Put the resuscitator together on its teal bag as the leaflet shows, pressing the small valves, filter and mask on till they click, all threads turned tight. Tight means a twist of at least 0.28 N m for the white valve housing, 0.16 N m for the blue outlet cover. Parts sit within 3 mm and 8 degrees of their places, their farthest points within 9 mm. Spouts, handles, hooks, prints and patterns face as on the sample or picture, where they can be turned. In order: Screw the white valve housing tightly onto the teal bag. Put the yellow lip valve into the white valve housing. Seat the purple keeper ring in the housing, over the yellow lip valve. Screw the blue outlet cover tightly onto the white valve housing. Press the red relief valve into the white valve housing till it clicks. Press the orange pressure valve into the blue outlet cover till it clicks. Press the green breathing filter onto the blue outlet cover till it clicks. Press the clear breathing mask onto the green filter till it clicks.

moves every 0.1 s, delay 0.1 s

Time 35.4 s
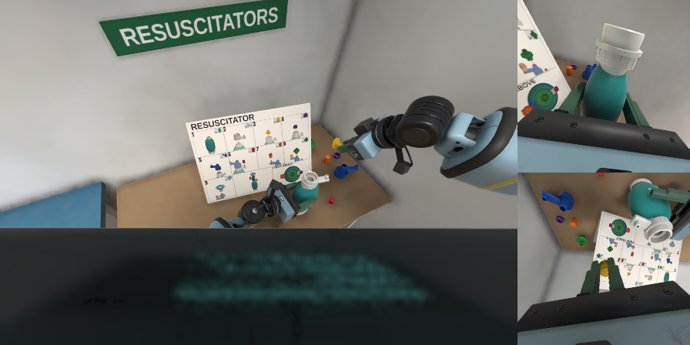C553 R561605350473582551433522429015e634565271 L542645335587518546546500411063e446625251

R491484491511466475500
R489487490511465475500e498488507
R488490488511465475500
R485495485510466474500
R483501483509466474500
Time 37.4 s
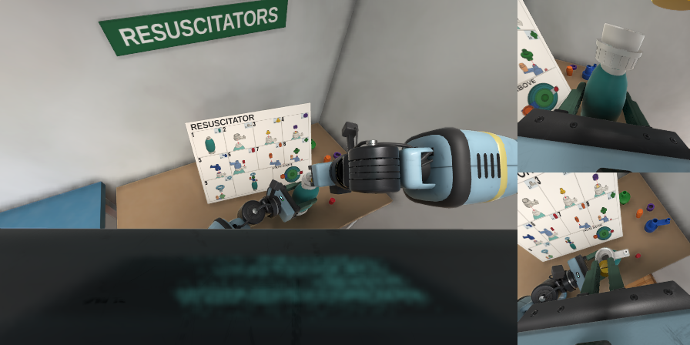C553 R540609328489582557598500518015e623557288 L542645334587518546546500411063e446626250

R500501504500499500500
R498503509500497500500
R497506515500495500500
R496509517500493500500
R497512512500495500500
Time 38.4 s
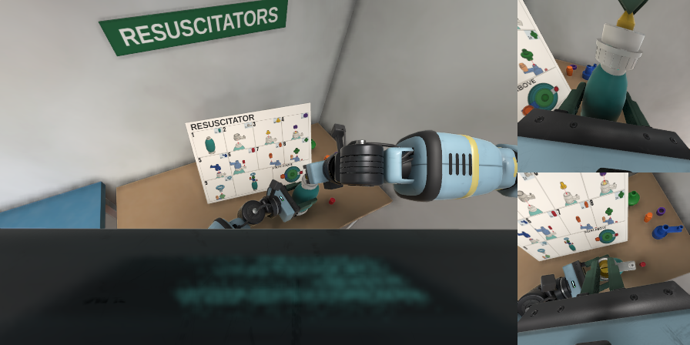C553 R538617335485582556596500527015e622561289 L542645334587518546546500411063e446626250

hold
R500501500
hold
hold
R500501500500500500513
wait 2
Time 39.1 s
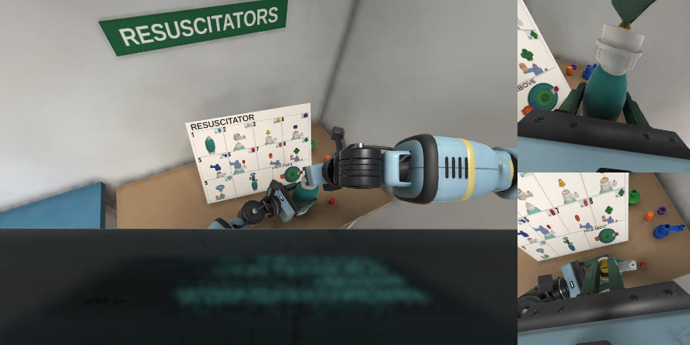C553 R538618335484582556596500527020e622561288 L542645334587518546546500411063e446626250

hold
R500497500 L500501500500500500540
R500492498 L500501500500500500540
R502486497 L500500500500500500540
R505481498 L500499500500500500529
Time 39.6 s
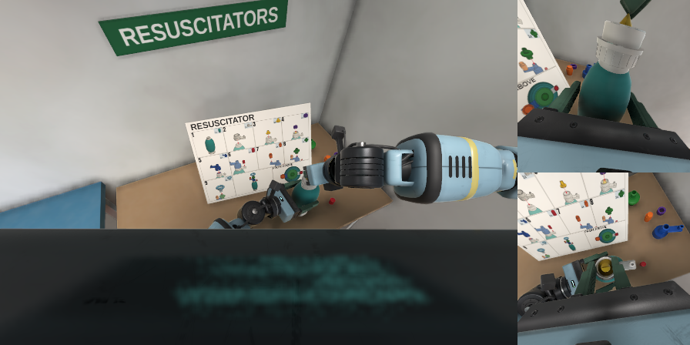C553 R538616334484582556596500527028e622561288 L542646334587518546546500411088e446626250

R512482505500502500500 L497499499
R523488515500506500500 L492498496
R532493525500508500500 L482497491
R537496530500509500500 L470494485
R540497532500510500500 L462489482500501500500
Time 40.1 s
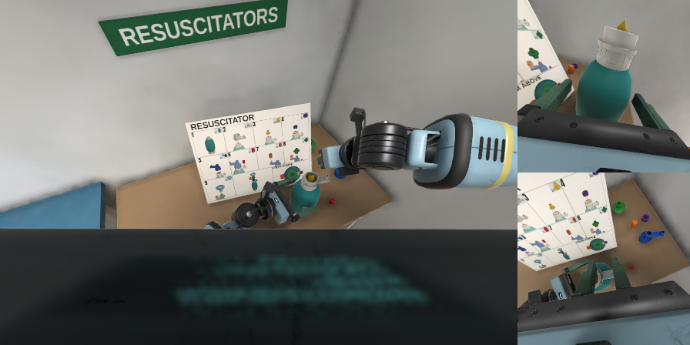C553 R552609344490581557599500516028e628555283 L534644330587518546546500411110e438627245

R541497533500510500500 L459481483500504500500
R541497533500510500500 L464471489500507500500
R541497533500510500500 L472460498500511500500
R541497533500510500500e502493498 L478452504500514499500
R540498533500510500500 L480450506500515499500
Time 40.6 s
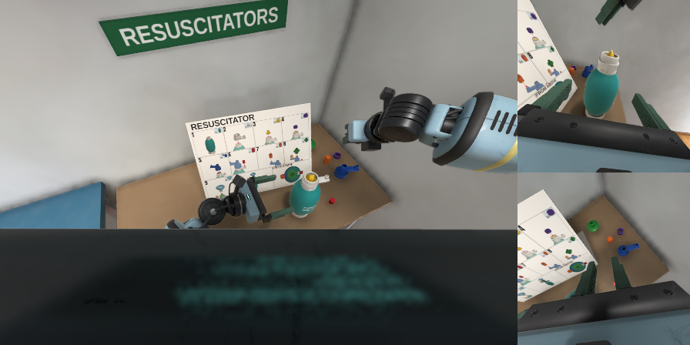C553 R572607360500582558600500499028e631553280 L518629325592519534535500406110e422626244

R537498529500509500500 L480450507500515500500e482484534
R531498524500508500500 L481452506500515500500
R524498519501506500500 L482455506501514500500
R515499513501504499500 L485461505500512500500
R508500506 L488470504500509500500
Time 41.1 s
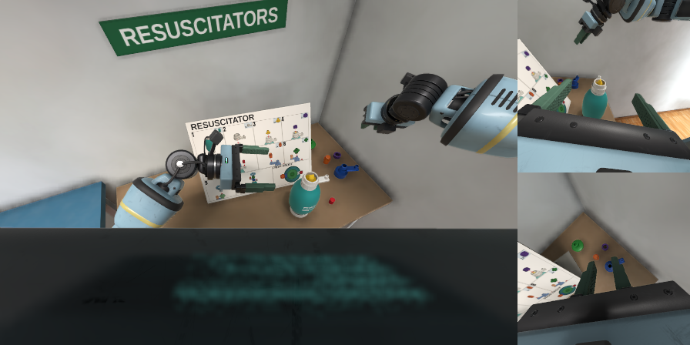C553 R589607374508582557599501485028e630552281 L507604329598519509509500400110e412617262

R503499502500501500500 L492481502500506499500
R501500500 L496490501
L499496501500501500500
hold
hold
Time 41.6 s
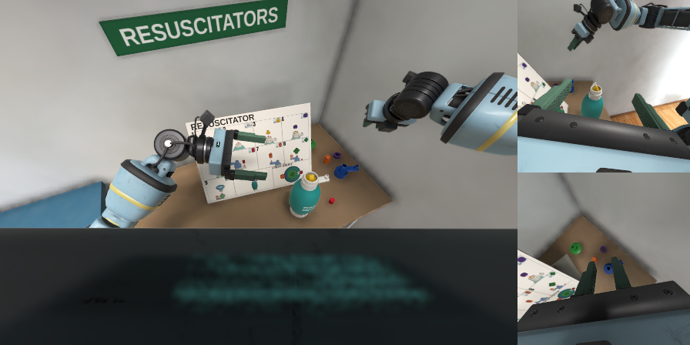C553 R590606375509582557599500484028e630552281 L504596330598518501501500400110e410612269

hold
Le494496502
Le483488507
Le476481511
Le476478512
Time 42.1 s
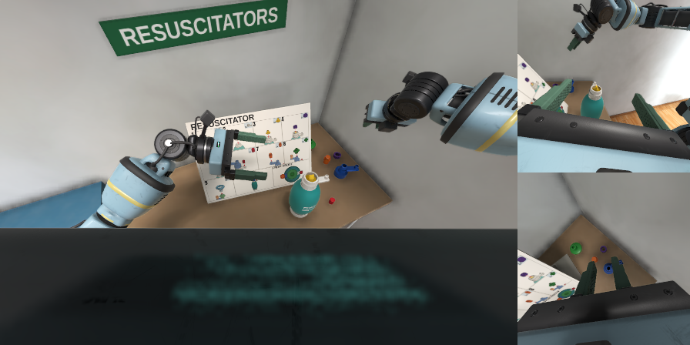C553 R590606375509582557599500484028e630552281 L504596330598518501501500400110e407610271

L500500499e478477512
Le480477512
Le483477512
Le485477511
Le488477511
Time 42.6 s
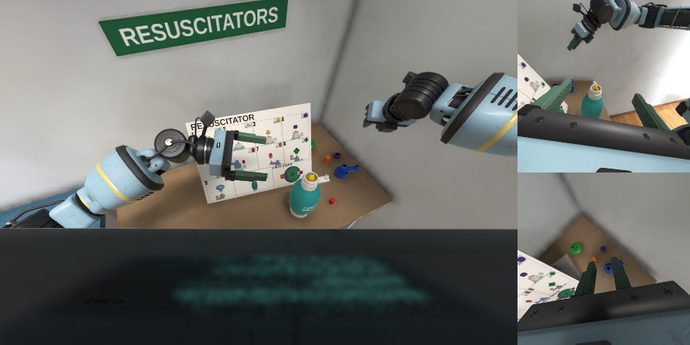C553 R590606375509582557599500484028e630552281 L504596329598518501501500400110e393595278

Le489477511
Le492481509
hold
hold
hold
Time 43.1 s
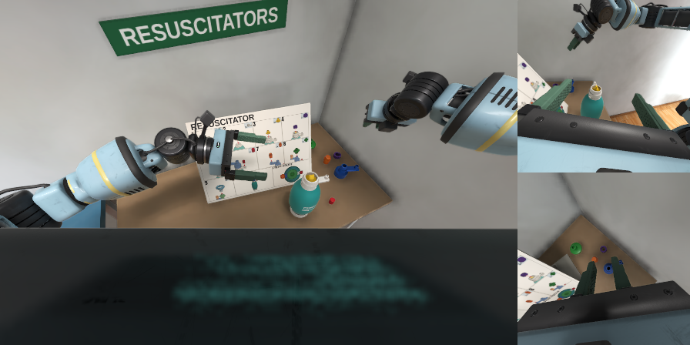C553 R590606375509582557599500484028e630552281 L504596330598518501502500400110e390588281

R500503500 L500503500
R500512500499500500500e502514502 L500510500499500500500e500511501
R500522499498500500500e504527504 L500519500498500500500e499523503
R500530498e507536505 L501526499e498533504
R500525500500500500500e507536504 L500524500500500500500e498534504
R500524500e506535503 L499524500e498532503
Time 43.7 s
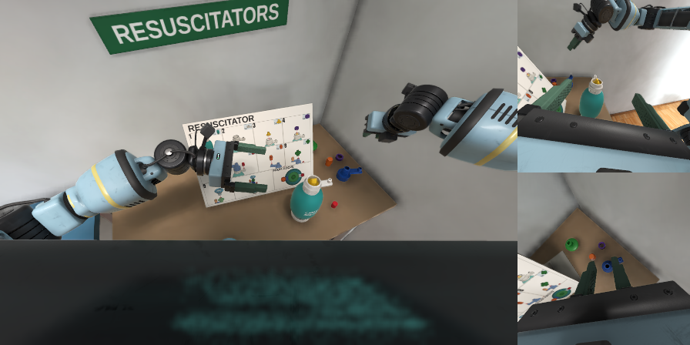C553 R590611367509583555599500483028e631557275 L504600322598518501501497400110e390592274

R500521500e505532503 L500521500e498530503
R500518501e504529502 L500519500e498528504
R500516501e504528502 L500518500e498527504
R500515501e503527502 L500516500501500500500e498526504
R499517500501499500500e503528501 L500517500e499527503
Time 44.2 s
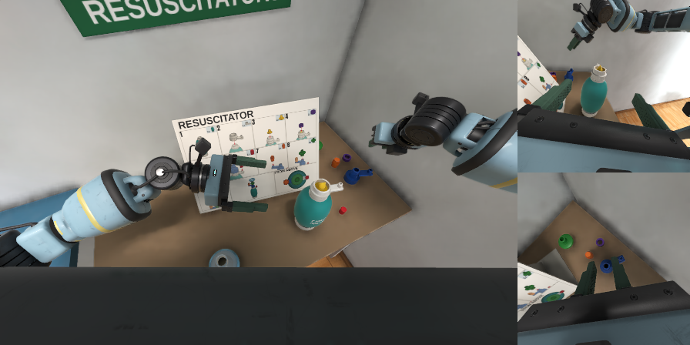C553 R590609355509583555599500483028e634561265 L504598310598518501501497400110e389595264

R500517500e503528501 L499517501e500527502
R500517500e502528501 L500518500501500499500e500527501
R500516501501500500500e501527502 L500517501e501526501
R500514501e501526501 L500515501501500500500e502526501
R500509501501500500500e501524502 L500510500e502524503
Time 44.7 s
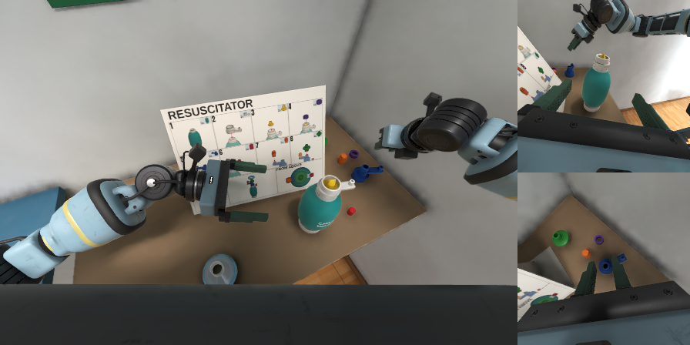C553 R590605348509582556599500484028e635564258 L504594303598518501501499400110e389597258

R500503501e500516501 L500504500e502515502
Le502506500
hold
L500502500500500500500
L500501500
